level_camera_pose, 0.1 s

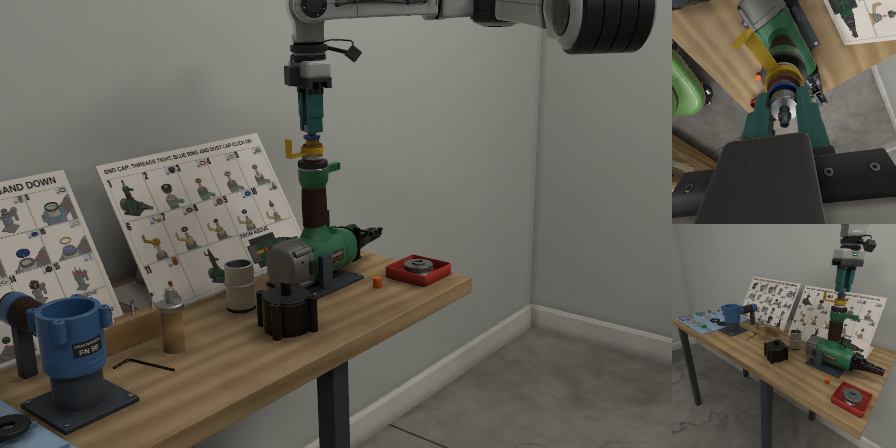R -54 236 1494, 0 100 0, -42 0 91, 25. Camera 555, -1 28 96, 100 3 0
R486559623500600500458500591025

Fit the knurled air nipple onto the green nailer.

R487559623500600500466500594001
